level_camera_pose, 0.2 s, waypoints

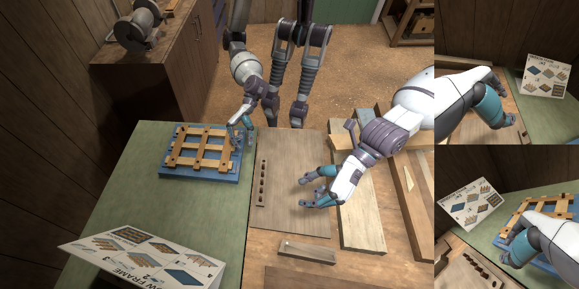R 6 793 591, 19 59 -79, -98 9 -17, 11, tips 22 36 154, 23 81 155, 9 54 93. L 172 672 307, -72 68 15, 19 -2 98, 28, tips 22 -24 153, 22 -92 155, 9 -55 93. Camera 892, -11 79 60, 99 13 0
R501698398519559421402509483011t500500500i500500500m500500500 L543668327428568515519498598028t500500500i500500500m500500500

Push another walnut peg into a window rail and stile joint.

R518704388513558420401509490012t500499500 L543668327428568515518498598028
